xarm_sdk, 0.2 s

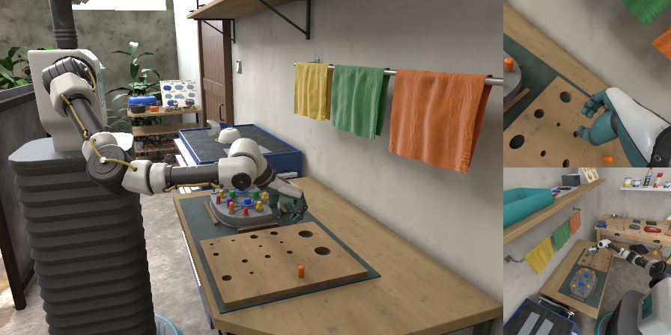R 543 -474 103, 7 1 -100, 100 5 7, 23, tips 15 28 125, 24 66 125, 6 65 125, -10 40 66, -21 39 60. Base. Camera 234 -1315 535, 24 92 -31, 97 -25 -2
arm.set_servo_cartesian([543.0, -473.5, 102.6, 176.1, -0.1, 92.7])
arm.set_gripper_position(199)
arm.move_thumb(15.1, 28.1, 124.7)
arm.move_index(23.5, 65.8, 125.1)
arm.move_middle(6.1, 65.4, 124.8)
arm.move_ring(-9.8, 40.3, 66.2)
arm.move_little(-21.4, 38.7, 59.8)
base.move(0.0, 0.0, 0.0)

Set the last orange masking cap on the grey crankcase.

arm.set_servo_cartesian([536.1, -529.3, 95.5, 176.1, -0.2, 88.7])
arm.set_gripper_position(203)
arm.move_thumb(15.2, 28.1, 124.7)
arm.move_index(23.6, 66.1, 125.1)
arm.move_middle(6.1, 65.1, 125.4)
arm.move_ring(-9.8, 40.6, 66.1)
arm.move_little(-21.2, 38.7, 59.8)
